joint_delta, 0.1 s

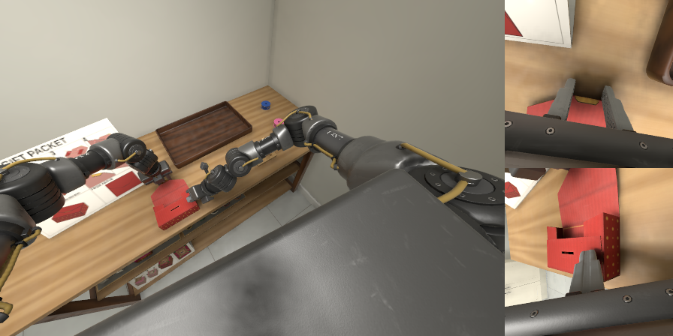R joints 65 18 -106 101 -17 -28 -46, 469 73 63, 27 67 -69, 29 -74 -60, 0. L joints 76 12 -108 60 -59 -12 -32, 637 165 19, 21 3 -98, 15 -99 0, 39. Torso joints 811. Base. Camera 113 -31 695, 50 -24 -83, -44 -90 0

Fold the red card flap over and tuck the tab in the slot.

R499498499496499499500500 L517506511522469511513499 B500500500
